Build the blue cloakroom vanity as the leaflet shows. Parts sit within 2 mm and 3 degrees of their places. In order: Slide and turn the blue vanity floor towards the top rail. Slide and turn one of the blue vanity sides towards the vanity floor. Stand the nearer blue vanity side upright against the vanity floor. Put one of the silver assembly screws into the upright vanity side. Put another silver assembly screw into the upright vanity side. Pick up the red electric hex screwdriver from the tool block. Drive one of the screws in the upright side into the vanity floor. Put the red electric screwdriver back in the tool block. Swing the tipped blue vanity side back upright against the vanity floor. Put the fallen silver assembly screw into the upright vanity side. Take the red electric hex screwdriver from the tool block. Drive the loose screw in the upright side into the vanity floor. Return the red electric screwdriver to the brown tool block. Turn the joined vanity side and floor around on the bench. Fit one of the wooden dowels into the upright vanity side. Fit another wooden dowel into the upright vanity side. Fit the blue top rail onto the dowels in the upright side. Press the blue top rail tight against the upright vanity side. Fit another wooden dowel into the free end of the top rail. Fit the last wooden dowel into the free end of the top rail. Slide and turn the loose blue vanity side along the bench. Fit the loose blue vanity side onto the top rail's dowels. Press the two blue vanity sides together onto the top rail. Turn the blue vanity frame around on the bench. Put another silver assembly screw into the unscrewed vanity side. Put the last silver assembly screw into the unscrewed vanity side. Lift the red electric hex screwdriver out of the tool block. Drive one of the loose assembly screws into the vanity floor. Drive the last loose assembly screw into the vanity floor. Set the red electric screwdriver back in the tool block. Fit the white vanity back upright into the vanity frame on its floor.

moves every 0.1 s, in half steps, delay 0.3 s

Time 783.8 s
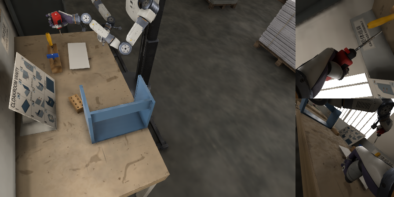C550 R443740591485588456470453417000t521544580i517546624m506544574r490540566l478539560e407674689 L376669529440526424580524445001t515464622i521442624m505453621r488447622l472410609e492703538

L538456497519482504500e486490500
L524470497511488502500e490484485
L512486500506494501500e497490488
Le498498497
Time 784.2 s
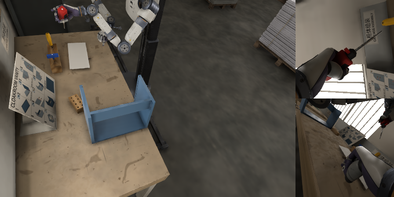C550 R443740591484588456470453417000t521544580i517546624m506543574r490540566l478539560e407674689 L387659528450537421586536463001t515464622i521442624m505453621r488447622l472409609e489704542

hold
hold
hold
B500501501
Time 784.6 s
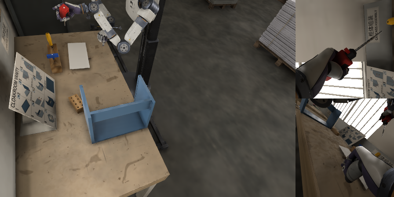C550 R443740591485588456470453417000t521544580i517546624m506544574r490540566l478539560e407674689 L389657527452538421586537466001t515464622i521442624m505453621r488447622l472409609e489703541

B500506506
B500514517
L502500496 B500525530
B501536542
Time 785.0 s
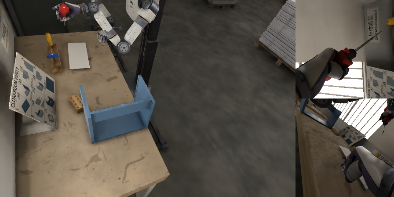C550 R444740590485588456471453417000t521544580i517546624m506543574r490540566l478539560e407674687 L389657527453538421586537466001t515464622i521442624m505453621r488447622l472409609e490703540

Lt501481493i499514495l500499500 B503546552
B505553561
B508560569
B512565574
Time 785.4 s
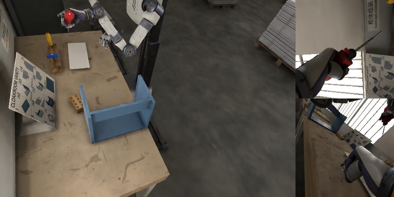C550 R455740569490588454480453414000t521544580i517546624m506544574r490540566l478539560e407674661 L408657500462538416590537476001t515464622i520442624m505453621r488447622l472409609e507703524

B516567577
B520567579
B524564579
B526559574
